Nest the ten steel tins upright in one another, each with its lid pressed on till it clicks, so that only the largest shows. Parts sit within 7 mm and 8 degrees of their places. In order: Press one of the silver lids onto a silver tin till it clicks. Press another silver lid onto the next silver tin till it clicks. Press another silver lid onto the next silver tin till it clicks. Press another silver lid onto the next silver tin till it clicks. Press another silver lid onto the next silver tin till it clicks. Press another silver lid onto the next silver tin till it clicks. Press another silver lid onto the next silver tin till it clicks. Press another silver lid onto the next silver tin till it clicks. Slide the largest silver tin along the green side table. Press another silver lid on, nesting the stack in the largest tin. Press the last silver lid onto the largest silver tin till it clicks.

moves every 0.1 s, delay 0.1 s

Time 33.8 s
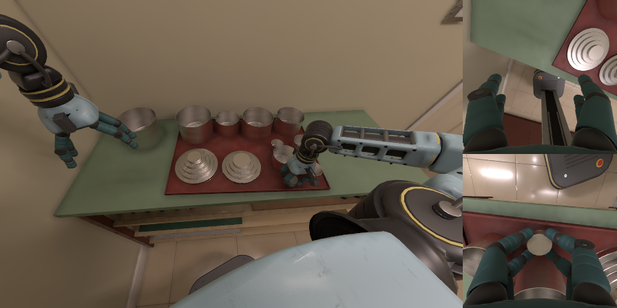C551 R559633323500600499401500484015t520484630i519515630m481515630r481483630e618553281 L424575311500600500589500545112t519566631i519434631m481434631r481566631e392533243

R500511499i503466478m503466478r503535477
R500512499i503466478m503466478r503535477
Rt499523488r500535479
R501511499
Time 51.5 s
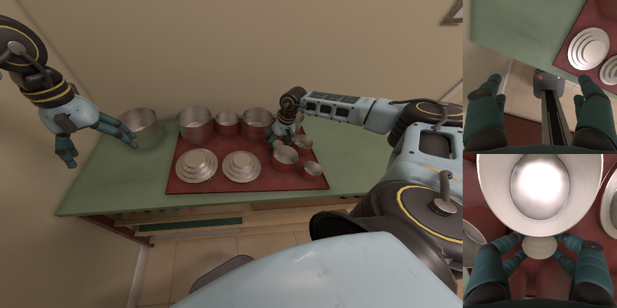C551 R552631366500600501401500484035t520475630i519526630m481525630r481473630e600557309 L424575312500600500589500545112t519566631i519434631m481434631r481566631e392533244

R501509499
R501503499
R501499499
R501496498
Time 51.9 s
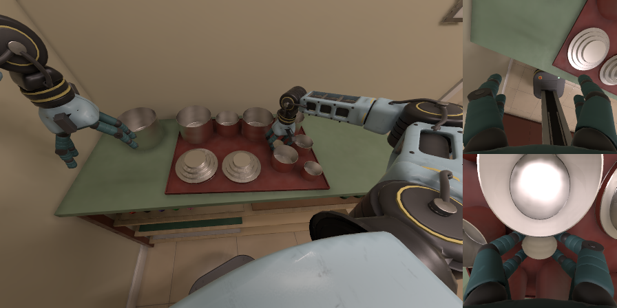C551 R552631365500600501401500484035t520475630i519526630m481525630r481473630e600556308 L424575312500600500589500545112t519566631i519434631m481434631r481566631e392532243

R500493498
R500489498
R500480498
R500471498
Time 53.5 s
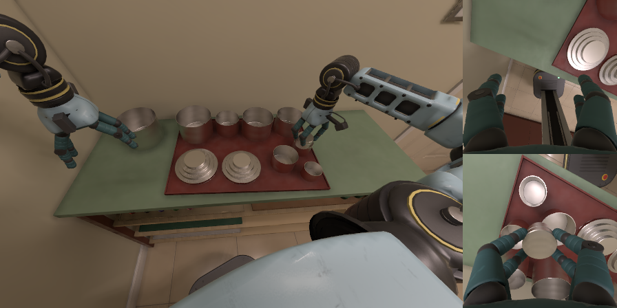C551 R570603344500600501414500448035t520475630i519526630m481526630r481473630e617552282 L424575311500600500589500545112t519566631i519434631m481434631r481566631e392532243

R530525462499481500500
R524525469499484500500
R516523478500489500500
R509518487500493499500
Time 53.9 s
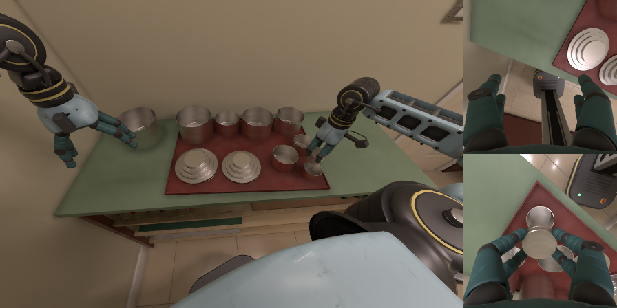C551 R578611334499600501426500433035t520475630i519526630m481526630r481473630e620553269 L424575311500600500589500545112t519566631i519434631m481434631r481566631e392532243

R504511493
R502505496
hold
R500500498
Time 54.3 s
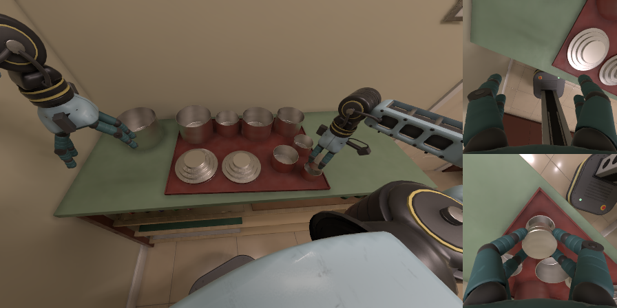C551 R580614332500600500428500431035t520475630i519526630m481526630r481473630e621553267 L424575311500600500589500545112t519566631i519434631m481434631r481566631e392532243

hold
hold
R498503500
R497507500499500501500
R497513500
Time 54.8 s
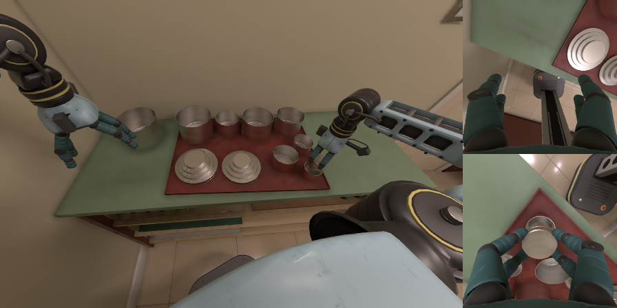C551 R579615332500600500428500431035t520475630i519526630m481526630r481473630e620553268 L424575311500600500589500545112t519566631i519434631m481434631r481566631e392532243

R498517499
R499519499e499502503
R500519498e499503503
R500516499
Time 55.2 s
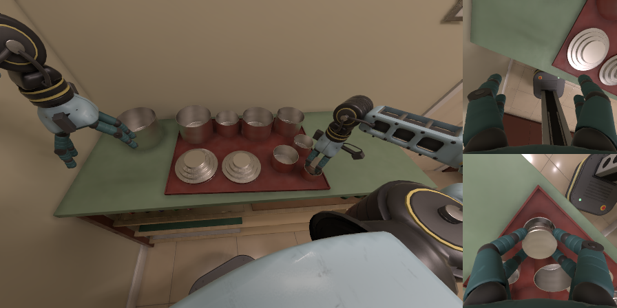C551 R579621332499600499428499431035t520475630i519526630m481526630r481473630e620553269 L424575311500600500589500545112t519566631i519434631m481434631r481566631e392532243

R500512499
R499507499
hold
hold
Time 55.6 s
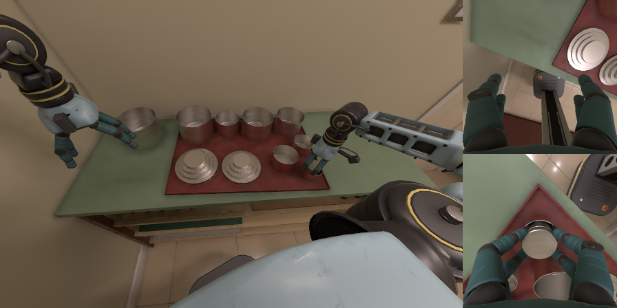C551 R579625332499600499428499431035t520475630i519526630m481526630r481473630e620553270 L424575311500600500589500545112t519566631i519434631m481434631r481566631e392532243

hold
R500500498t499519494i500470488m500471488r500530488
Rt500507498i500489497m500489497r500511497
Rt500499500i500501500m500501500r500499500
Rt500497500i500503500m500503500r500497500
Rt500495500i500504500m500504500r500495500
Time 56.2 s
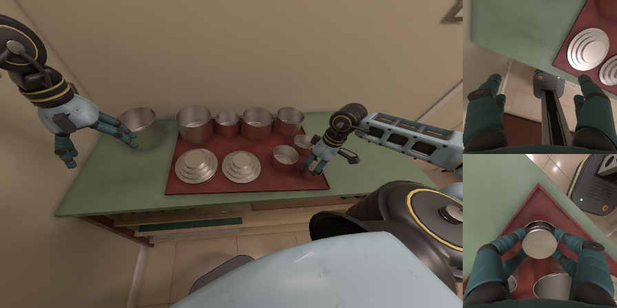C551 R579625332499600499428499431039t520473630i519529630m481528630r481471631e620553270 L424575311500600500589500545112t519566631i519434631m481434631r481566631e392532243

Rt499493500i500506500m500507500r500494500
Rt499492501i500506500m500507500r500494500
Rt499495501m500504500r500497500
Rt499499501i500502501
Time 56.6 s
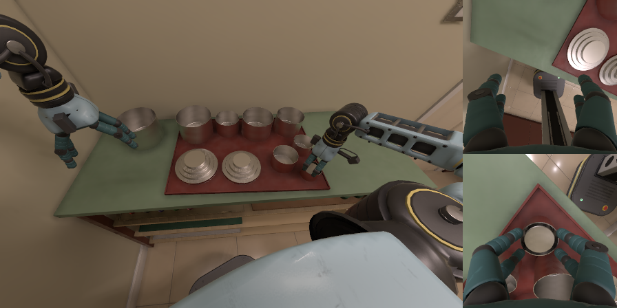C551 R579625332499600499428499431053t519465630i519534630m481534630r481465631e620553270 L424575311500600500589500545112t519566631i519434631m481434631r481566631e392532243

hold
Rm500500501
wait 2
R499477499r500500501
R499455499
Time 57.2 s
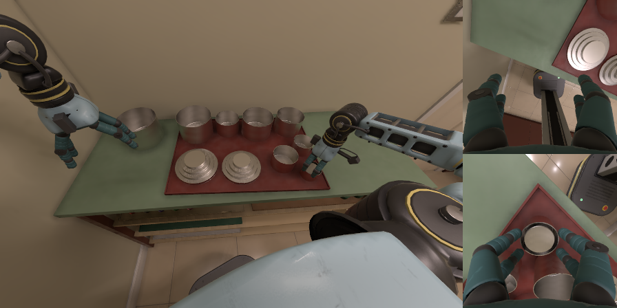C551 R579624332499600499428499431054t518465631i519536631m481535631r481465631e620553269 L424575311500600500589500545112t519566631i519434631m481434631r481566631e392532243

R500438499e501502494
R500432498e500503499
R500430498e499503505
R500429498e498501511
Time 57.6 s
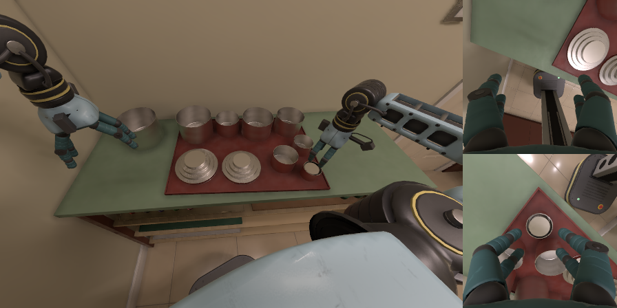C551 R579604333499600500428499431054t518465631i519535631m481535631r481465631e620554268 L424575311500600500589500545112t519566631i519434631m481434631r481566631e392532243

R500429499e498496515
R500432498e497489516 Le500499499
R500451498e497489514
R499472498e498491508
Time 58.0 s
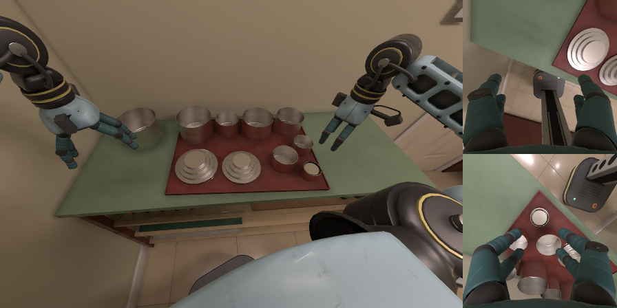C551 R579583332499600500428499431054t518465631i519535631m481535631r481465631e620552272 L424575311500600500589500545112t519566631i519434631m481434631r481566631e392532243

R499488498e499496505
hold
hold
hold
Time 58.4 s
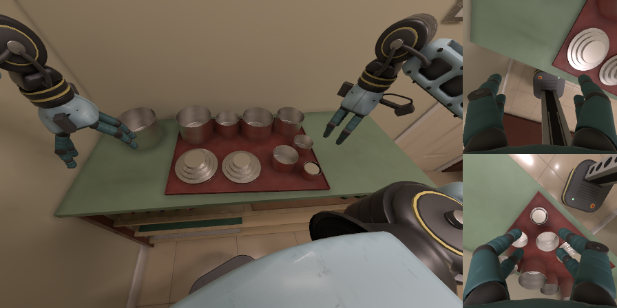C551 R579580332499600499428499431054t518465631i519535631m481535631r481465631e620551273 L424575311500600500589500545112t519566631i519434631m481434631r481566631e392532243

R498499500
R492499503
R479500510500500501500
R461500517500500502500
R442500523500499503500
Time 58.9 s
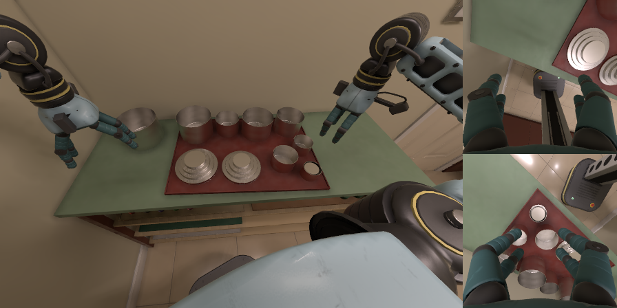C551 R574580335498600499428498431054t518465631i519535631m481535631r481465631e618550278 L424575311500600500589500545112t519566631i519434631m481434631r481566631e392532243

R424500525500499503500
R411499522
R402499516500500501500e451491571 Le500500500
R400498507500500500500e444486566
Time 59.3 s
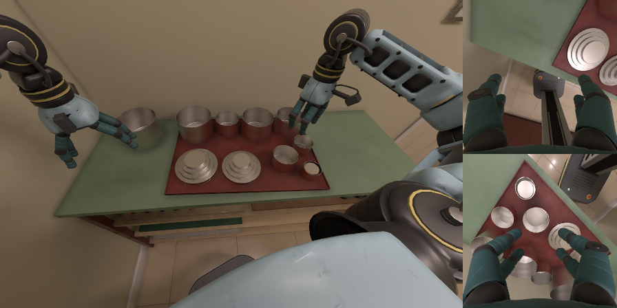C551 R548581343496600498428496430054t518465631i519535631m481535631r481465631e607549299 L424575311500600500589500545112t519566631i519434631m481434631r481566631e392532242

R404497499501500498500e441482557
R415497492e442482546
R430499489502501498500e449484534
R449499489502501498500
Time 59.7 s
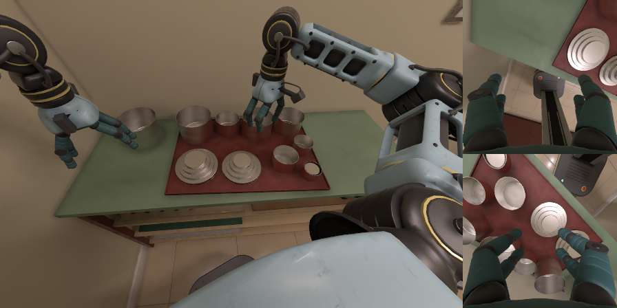C551 R520580342499600498428498430054t518465631i519535631m481535631r481465631e590544316 L424575311500600500589500545112t519566631i519434631m481434631r481566631e393532242

R469499492
R485499495
hold
hold
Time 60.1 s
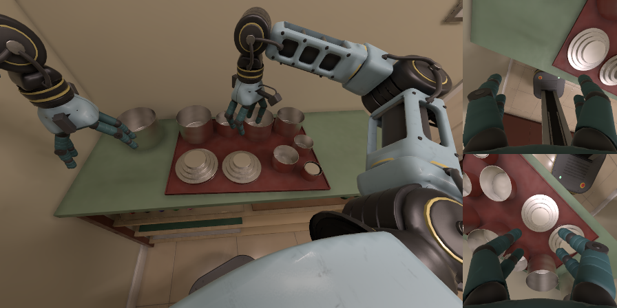C551 R512580341501600500428500431054t518465631i519535631m481535631r481465631e584542319 L424575311500600500589500545112t519566631i519434631m481434631r481566631e393532242

hold
hold
hold
R500500498
hold
hold
R501500499
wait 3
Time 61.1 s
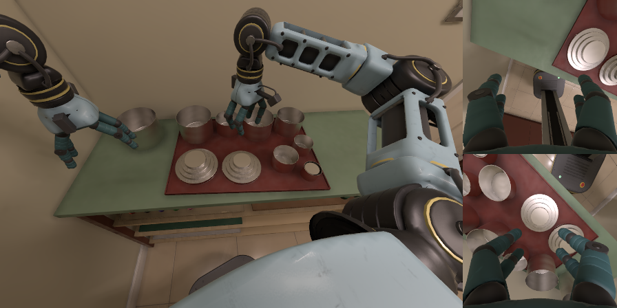C551 R512580341500600500428500431054t518465631i519535631m481535631r481465631e584542319 L424575311500600500589500545112t519566631i519434631m481434631r481566631e392532242

R500509499t500495500i500504500m500505500r500495500
R500521499t500489500i500510500m500511500r500489500
R500536499i500510500
R500548499
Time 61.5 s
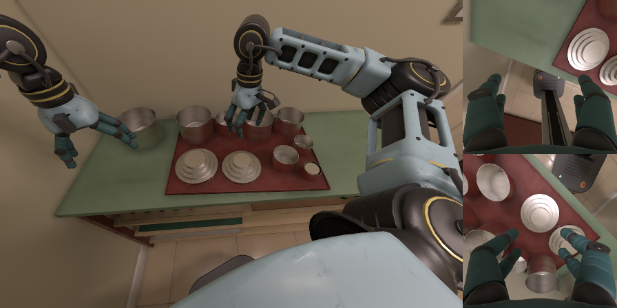C551 R512586341500600500428500431070t518456631i519543631m481543632r481457632e584544319 L424575311500600500589500545112t519566631i519434631m481434631r481566631e392532242

R500558499
R500564498
R500561498
R500553498
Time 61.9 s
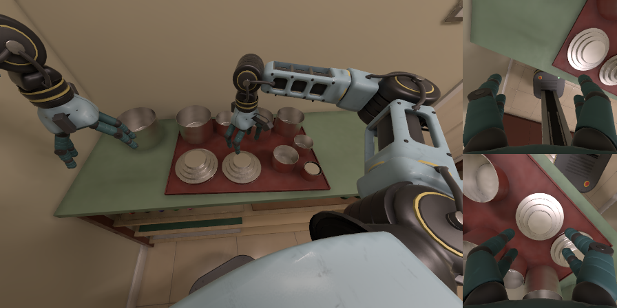C551 R512605341501600500428500431075t518454631i519546631m481545631r481454631e585550319 L424575311500600500589500545112t519566631i519434631m481434631r481566631e392532242

R500539498e499509501
R500528498
hold
R500507499
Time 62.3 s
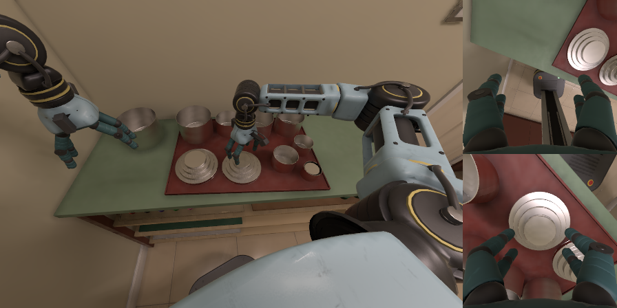C551 R512616341500600500428500431075t518454631i519546631m481545631r481454631e585553319 L424575311500600500589500545112t519566631i519434631m481434631r481566631e392532242

R500502499
hold
hold
hold
R500508499
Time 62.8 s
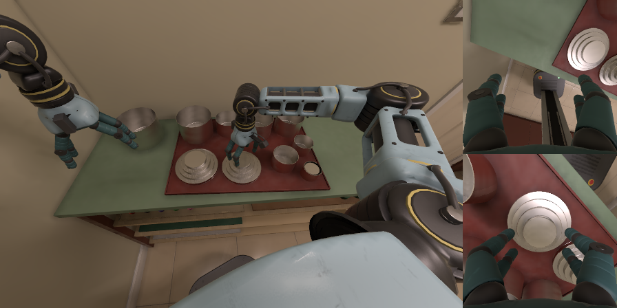C551 R512617341500600500428500431075t518454631i519546631m481545631r481454631e585553319 L424575311500600500589500545112t519566631i519434631m481434631r481566631e392532242

R500516499
R500523499
R500524499
R501519499
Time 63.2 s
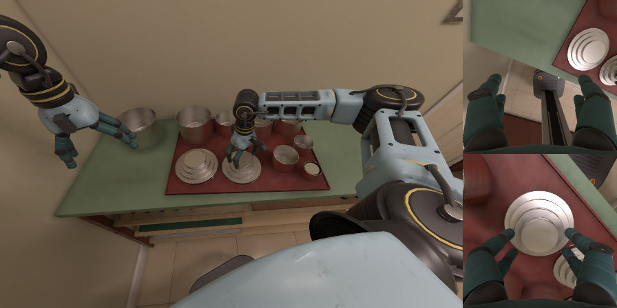C551 R512623341500600500428500431075t518454631i519546631m481545631r481454631e585555319 L424575311500600500589500545112t519566631i519434631m481434631r481566631e392532242

R500514499
R500508499
hold
hold
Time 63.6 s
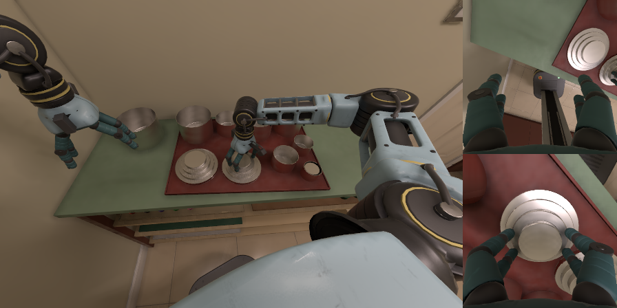C551 R512626341500600500428500431075t518454631i519546631m481545631r481454631e584557319 L424575311500600500589500545112t519566631i519434631m481434631r481566631e392532242

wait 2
Rt500512500i500489500m500489500r500511500
hold
Rt500512500i500489500m500489500r500511500
Rt501500500i500501500r500511500
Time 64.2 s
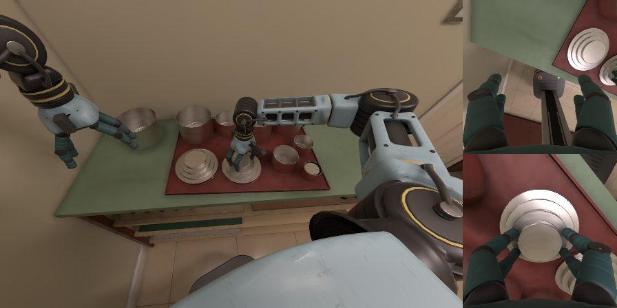C551 R512627341500600500428500431059t518463631i519538631m481538632r481462632e584557319 L424575311500600500589500545112t519566631i519434631m481434631r481566631e392532242

Rt500510499i500484498m500484498r500515498
Rt500521495i500467491m500468491r500530492
Rt500529491i500455483m500456483r500542484
Ri500456484m500457484
R501498498t499527492i500457484
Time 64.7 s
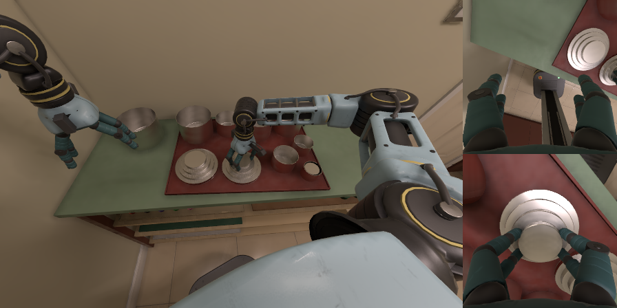C551 R512627341500600500428500431054t520467630i519537631m481536631r481465631e584557319 L424575311500600500589500545112t519566631i519434631m481434631r481566631e392532242

R501495498
R505489498
R510482498501500501500
R521477496
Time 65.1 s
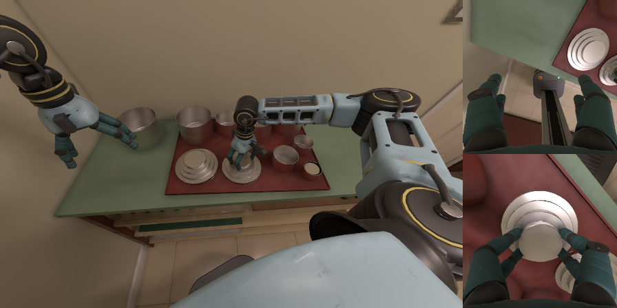C551 R514624340500600500428500431054t520467630i519537631m481536631r481465631e586556318 L424575311500600500589500545112t519566631i519434631m481434631r481566631e392532242

R533473494502500502500
R545474493502500502500
R554476491502500502500
R559479490502500502500
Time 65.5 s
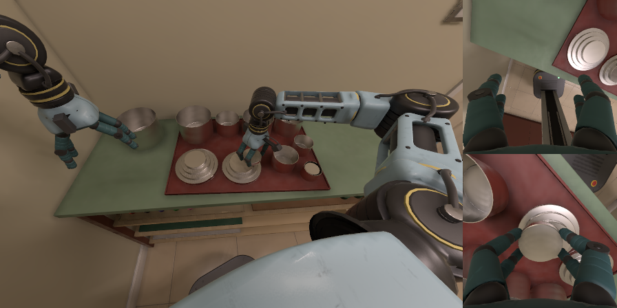C551 R526616339497600502428500431054t520467630i519537631m481536631r481465631e598553310 L424575311500600500589500545112t519566631i519434631m481434631r481566631e392532242

R562483490503500502500
R563486490503500502500
R563489490503500502500
R564492489503500502500e532501436
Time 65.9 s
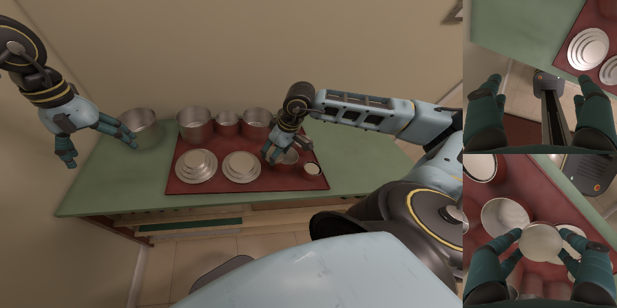C551 R545611336494600506428500431054t520467630i519537631m481536631r481465631e613552291 L424575311500600500589500545112t519566631i519434631m481434631r481566631e392532242

R564496489502500502500e526503434
R564499489503500502500e519504435 Le500503501
R564503489503500502500e513503437
R558509490503500502500e508503444
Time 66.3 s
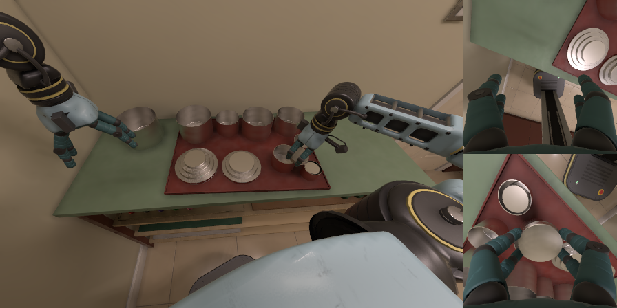C551 R566610333491599509428500431054t520467630i519536631m481536631r481465631e620553270 L424574311500600500589500545112t519566631i519434631m481434631r481566631e392532243

R549515491
R536517493501500501500
R523517495
R512513497
